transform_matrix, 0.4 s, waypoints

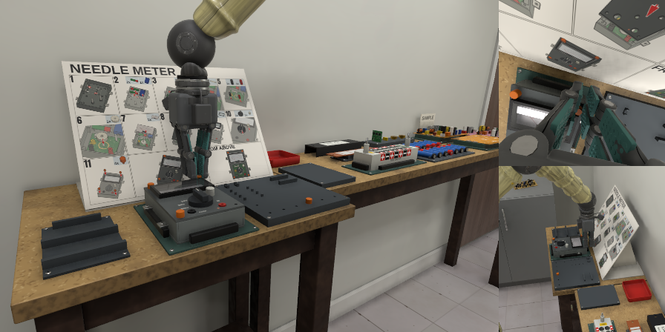R 742 -187 49, 0 0 -100, -30 -95 0, 10. Camera 268 216 219, 61 -75 -26, -77 -64 2
matrix: 0.953 -0.302 0.004 0.742 -0.302 -0.953 -0.001 -0.187 0.004 0.000 -1.000 0.049; gripper: 0.010

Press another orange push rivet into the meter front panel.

matrix: 0.953 -0.302 0.003 0.742 -0.302 -0.953 -0.002 -0.187 0.004 0.001 -1.000 0.049; gripper: 0.025
